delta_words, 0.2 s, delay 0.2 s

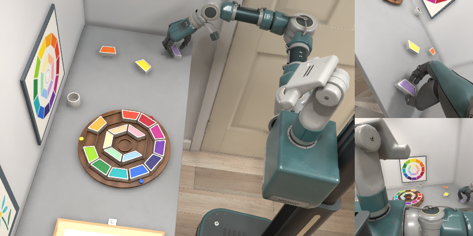R 125 1149 1189, -7 98 18, -94 0 -35, 33, tips 15 22 124, 24 71 125, 6 70 125, -10 40 66, -21 40 59. Base. Camera 1181, 9 80 59, 99 -11 0

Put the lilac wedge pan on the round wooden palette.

R left 1 down 12 away 2 close 12t500506500i500493500m500492500l500500500 B500500500
